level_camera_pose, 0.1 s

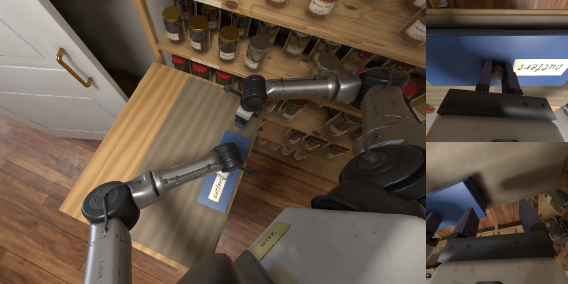R 127 657 325, 0 100 0, 52 0 85, 79. L 48 709 128, 0 100 0, -54 0 -84, 23. Base. Camera 794, 0 95 32, 100 0 0
R532664331500600500552500585079 L512677282500600500446500416023 B500500500

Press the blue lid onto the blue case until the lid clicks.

L512677282500600500446500416000
